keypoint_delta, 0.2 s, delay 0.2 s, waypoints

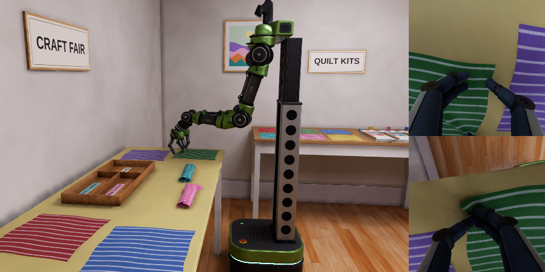R -143 508 2292, 2 100 0, 99 -2 -16, 0, tips 0 -6 145, 12 4 147, -12 3 146. L -169 492 2094, 0 100 0, -99 0 12, 29, tips 0 24 145, 12 -22 146, -12 -22 146. Base. Camera 1326, 0 18 98, 100 -1 0

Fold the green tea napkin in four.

R501503500495500502504500500t500515492i500486493m500489495 L500504502505501500496500501t500500500i500500500m500501500 B500500500
